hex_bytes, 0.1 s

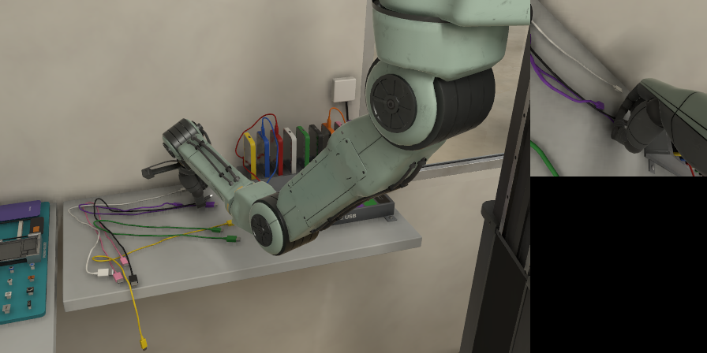R -162 760 1288, 23 97 3, -17 1 99, 0, tips 23 49 129, 25 62 131, 8 55 75, -14 51 67. Camera 1612, 0 47 88, 100 1 0

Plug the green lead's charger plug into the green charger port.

80485E8077EE826790FEB800800800800800800800800800800800800
